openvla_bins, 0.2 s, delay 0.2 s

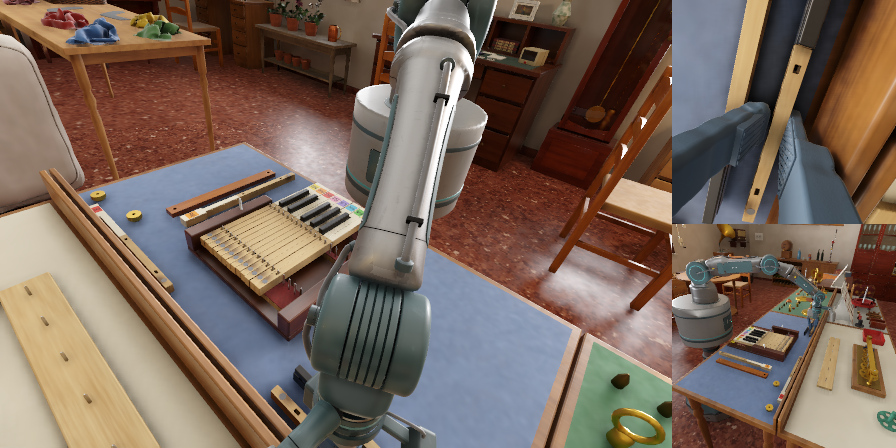R -4 280 400, -12 80 58, -66 38 -65, 15. Base. Camera 1196, 10 -79 -60

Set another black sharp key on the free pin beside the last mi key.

128 128 128 128 128 128 42 128 128 128
